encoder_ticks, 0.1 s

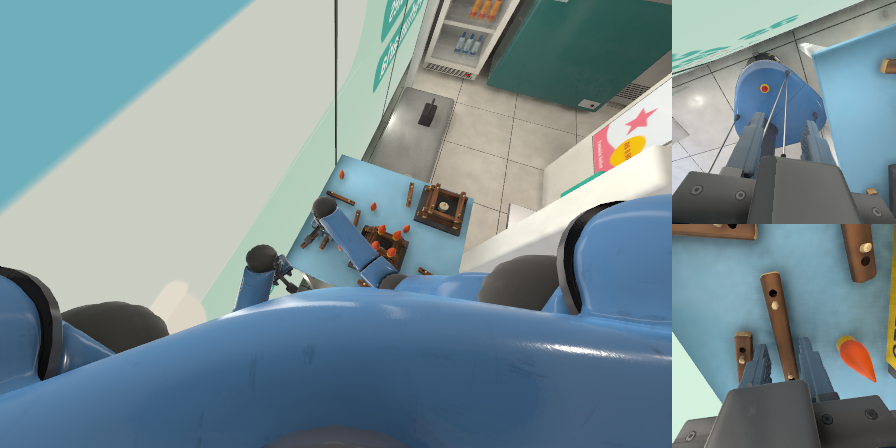R joints -31 7 87 0 -94 66, 423 -8 28, 0 0 -100, -57 -82 0, 33. L joints -17 -26 128 0 -102 47, 265 161 84, 0 0 -100, 50 -86 0, 42. Torso joints 756. Base. Camera 90 -7 860, 41 -5 -91, -11 -99 0
1693,2130,3038,2046,976,2796,33,1860,1752,3504,2045,889,2580,42,756,0,0,2048

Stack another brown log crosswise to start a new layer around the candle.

1693,2128,3018,2046,999,2796,33,1860,1751,3504,2045,890,2580,42,756,0,0,2048
